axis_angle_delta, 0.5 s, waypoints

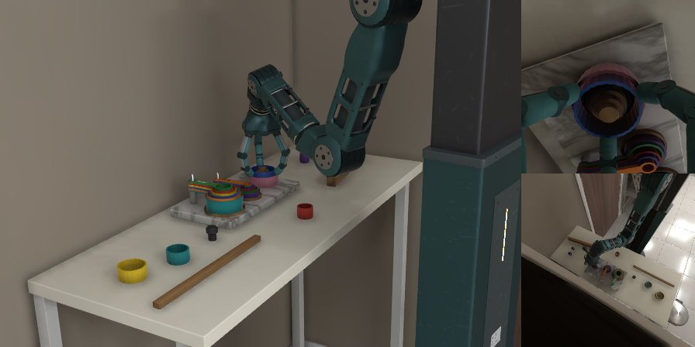R 480 -107 61, 0 0 -100, -76 65 0, 60, tips 0 -38 152, 33 19 152, -33 19 152. Base. Camera -588 1151 590, 62 -72 -31, -77 -64 -3

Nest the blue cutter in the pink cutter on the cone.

position: 0.0 0.0 0.0; rotation: -0.17 -0.68 -0.71 0.1; gripper: 6.4; thumb: 0.0 -0.3 0.0; index: 0.1 0.1 0.0; middle: -0.2 0.2 0.1
